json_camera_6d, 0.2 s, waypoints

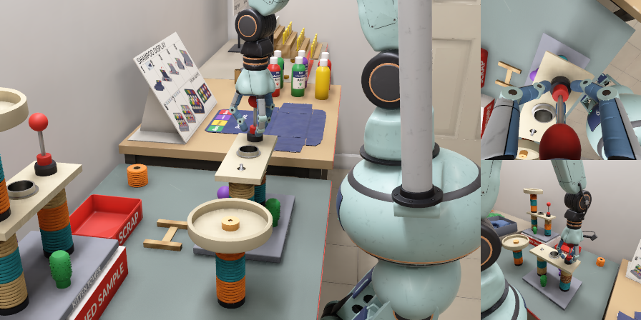R 37 -81 1357, 1 92 40, 97 9 -23, 36, tips 0 -26 146, 23 13 147, -23 13 147. Base. Camera 706, 0 -92 -40
{"arm": {"position": [0.037, -0.081, 1.357], "rotation": [0.246, -0.391, 0.887, 0.969, 0.095, -0.227], "gripper": 0.036, "thumb": [0.000, -0.026, 0.146], "index": [0.023, 0.013, 0.147], "middle": [-0.023, 0.013, 0.147]}, "base": [0.000, 0.000, 0.000]}

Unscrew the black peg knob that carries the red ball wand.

{"arm": {"position": [0.037, -0.081, 1.356], "rotation": [0.284, -0.387, 0.877, 0.959, 0.110, -0.262], "gripper": 0.037, "thumb": [0.000, -0.026, 0.147], "index": [0.022, 0.013, 0.147], "middle": [-0.023, 0.013, 0.147]}, "base": [0.000, 0.000, 0.000]}
